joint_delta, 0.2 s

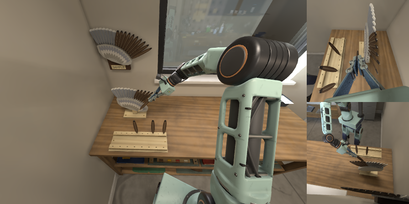R joints -14 37 14 90 38 57 -125, 459 391 251, -23 60 -77, 80 56 20, 2. Torso joints 424. Base. Head 24 45. Camera -6 168 737, 65 29 -71, 41 -91 0

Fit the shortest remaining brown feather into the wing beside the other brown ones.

R583555521451519572404498 B500500500
